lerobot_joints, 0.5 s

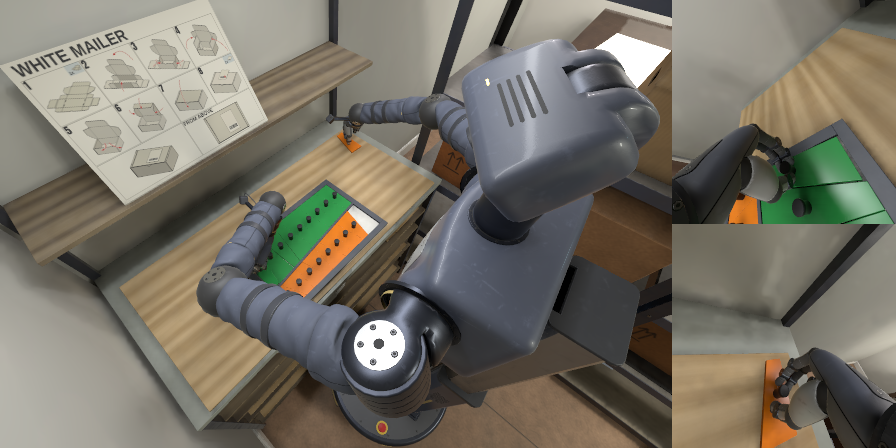R joints 69 42 -102 42 59 -40 70, 669 -520 32, 0 0 -100, 71 -71 0, 19, tips 15 27 125, 24 63 126, 6 61 126, -10 40 66, -22 39 59. L joints 69 14 -99 72 62 -107 157, 519 139 49, -6 1 -100, 8 -100 -1, 6, tips 15 -34 124, 24 -57 125, 6 -54 125, -10 -43 56, -22 -42 51. Torso joints 827. Base. Camera 82 324 889, 34 -45 -83, -78 -62 1
{"right_j1.pos": 69.4, "right_j2.pos": 41.9, "right_j3.pos": -102.0, "right_j4.pos": 41.6, "right_j5.pos": 59.1, "right_j6.pos": -40.5, "right_j7.pos": 70.2, "right_grip.pos": 20, "right_thumb_x.pos": 15.4, "right_thumb_y.pos": 27.4, "right_thumb_z.pos": 124.8, "right_index_x.pos": 23.5, "right_index_y.pos": 63.2, "right_index_z.pos": 125.5, "right_middle_x.pos": 6.1, "right_middle_y.pos": 60.5, "right_middle_z.pos": 125.8, "right_ring_x.pos": -9.8, "right_ring_y.pos": 39.9, "right_ring_z.pos": 66.1, "right_little_x.pos": -21.6, "right_little_y.pos": 39.3, "right_little_z.pos": 59.3, "left_j1.pos": 69.2, "left_j2.pos": 13.6, "left_j3.pos": -98.9, "left_j4.pos": 72.5, "left_j5.pos": 62.3, "left_j6.pos": -107.2, "left_j7.pos": 156.6, "left_grip.pos": 7, "left_thumb_x.pos": 14.8, "left_thumb_y.pos": -34.0, "left_thumb_z.pos": 123.8, "left_index_x.pos": 23.6, "left_index_y.pos": -56.6, "left_index_z.pos": 125.3, "left_middle_x.pos": 5.9, "left_middle_y.pos": -53.9, "left_middle_z.pos": 124.8, "left_ring_x.pos": -10.2, "left_ring_y.pos": -42.8, "left_ring_z.pos": 56.2, "left_little_x.pos": -21.9, "left_little_y.pos": -41.9, "left_little_z.pos": 51.0, "t1.pos": 826.7, "forward.pos": 0.0, "left.pos": 0.0, "turn_left.pos": 0.0}

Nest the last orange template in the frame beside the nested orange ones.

{"right_j1.pos": 69.3, "right_j2.pos": 41.7, "right_j3.pos": -101.9, "right_j4.pos": 41.3, "right_j5.pos": 59.2, "right_j6.pos": -40.4, "right_j7.pos": 70.0, "right_grip.pos": 0, "right_thumb_x.pos": 15.5, "right_thumb_y.pos": 37.3, "right_thumb_z.pos": 122.9, "right_index_x.pos": 23.5, "right_index_y.pos": 56.7, "right_index_z.pos": 125.6, "right_middle_x.pos": 6.1, "right_middle_y.pos": 54.0, "right_middle_z.pos": 124.0, "right_ring_x.pos": -9.8, "right_ring_y.pos": 39.9, "right_ring_z.pos": 66.2, "right_little_x.pos": -21.4, "right_little_y.pos": 39.3, "right_little_z.pos": 59.0, "left_j1.pos": 68.8, "left_j2.pos": 13.8, "left_j3.pos": -99.0, "left_j4.pos": 72.2, "left_j5.pos": 61.3, "left_j6.pos": -106.1, "left_j7.pos": 156.7, "left_grip.pos": 0, "left_thumb_x.pos": 15.8, "left_thumb_y.pos": -44.1, "left_thumb_z.pos": 120.8, "left_index_x.pos": 22.3, "left_index_y.pos": -49.4, "left_index_z.pos": 122.6, "left_middle_x.pos": 5.6, "left_middle_y.pos": -50.2, "left_middle_z.pos": 123.7, "left_ring_x.pos": -10.5, "left_ring_y.pos": -42.8, "left_ring_z.pos": 56.0, "left_little_x.pos": -21.3, "left_little_y.pos": -41.2, "left_little_z.pos": 51.2, "t1.pos": 826.7, "forward.pos": 0.0, "left.pos": 0.0, "turn_left.pos": 0.0}
